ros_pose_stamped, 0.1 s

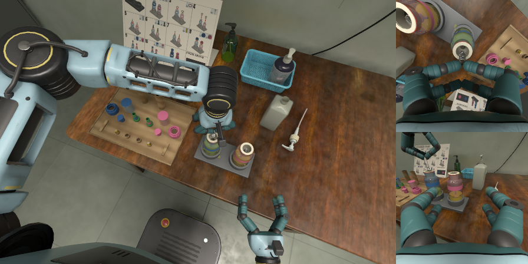R 323 -190 131, 94 33 -7, 33 -94 -1, 81, tips 18 -49 131, 19 49 131, -19 49 131, -19 -49 131. L 471 7 179, 11 3 -99, -49 87 -3, 2, tips 19 9 109, 19 -9 109, -19 -7 108, -19 6 108. Base. Camera 211 -41 711, 39 14 -91, 36 -93 1
right_pose: {position: {x: 0.3234, y: -0.1895, z: 0.1313}, orientation: {x: -0.721, y: -0.121, z: -0.672, w: 0.117}}
right_gripper: {position: 0.0815}
right_thumb: {thumb_x: 0.0185, thumb_y: -0.0488, thumb_z: 0.1310}
right_index: {index_x: 0.0186, index_y: 0.0488, index_z: 0.1314}
right_middle: {middle_x: -0.0186, middle_y: 0.0488, middle_z: 0.1313}
right_ring: {ring_x: -0.0186, ring_y: -0.0495, ring_z: 0.1310}
left_pose: {position: {x: 0.4714, y: 0.0073, z: 0.1790}, orientation: {x: -0.252, y: 0.966, z: 0.000, w: 0.060}}
left_gripper: {position: 0.0017}
left_thumb: {thumb_x: 0.0186, thumb_y: 0.0090, thumb_z: 0.1093}
left_index: {index_x: 0.0186, index_y: -0.0089, index_z: 0.1095}
left_middle: {middle_x: -0.0186, middle_y: -0.0070, middle_z: 0.1080}
left_ring: {ring_x: -0.0186, ring_y: 0.0060, ring_z: 0.1081}
base: {forward: 0.0000, left: 0.0000, turn_left: 0.000}

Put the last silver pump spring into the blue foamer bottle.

right_pose: {position: {x: 0.3237, y: -0.1898, z: 0.1313}, orientation: {x: -0.722, y: -0.121, z: -0.671, w: 0.117}}
right_thumb: {thumb_x: 0.0185, thumb_y: -0.0486, thumb_z: 0.1313}
right_index: {index_x: 0.0186, index_y: 0.0492, index_z: 0.1313}
right_middle: {middle_x: -0.0186, middle_y: 0.0493, middle_z: 0.1313}
left_pose: {position: {x: 0.4678, y: 0.0048, z: 0.1604}, orientation: {x: -0.249, y: 0.959, z: 0.018, w: 0.132}}
left_gripper: {position: 0.0000}
left_thumb: {thumb_x: 0.0186, thumb_y: 0.0069, thumb_z: 0.1080}
left_index: {index_x: 0.0186, index_y: -0.0055, index_z: 0.1071}
left_middle: {middle_x: -0.0186, middle_y: -0.0059, middle_z: 0.1070}
left_ring: {ring_x: -0.0186, ring_y: 0.0041, ring_z: 0.1071}
base: {forward: 0.0000, left: 0.0001, turn_left: 0.000}
